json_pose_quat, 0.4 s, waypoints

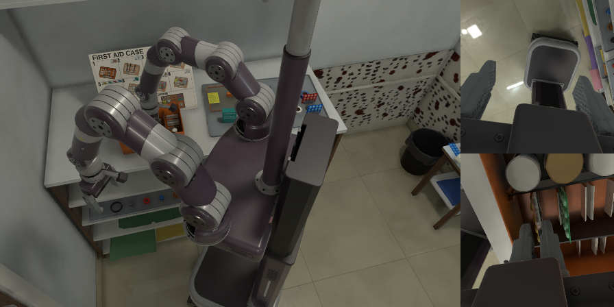R 477 -210 87, 0 0 -100, 57 -82 0, 12. L 420 180 212, 0 0 -100, 0 -100 0, 94. Base. Camera -130 559 1168, 20 -57 -80, -93 -36 2
{"right": {"position": [0.477, -0.210, 0.087], "rotation": [0.001, -0.955, -0.297, 0.000], "gripper": 0.012}, "left": {"position": [0.420, 0.180, 0.212], "rotation": [0.001, -1.000, 0.000, 0.001], "gripper": 0.094}, "base": [0.000, 0.000, 0.000]}

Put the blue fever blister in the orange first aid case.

{"right": {"position": [0.438, -0.245, 0.133], "rotation": [0.001, -0.956, -0.293, -0.001], "gripper": 0.050}, "left": {"position": [0.419, 0.180, 0.212]}}
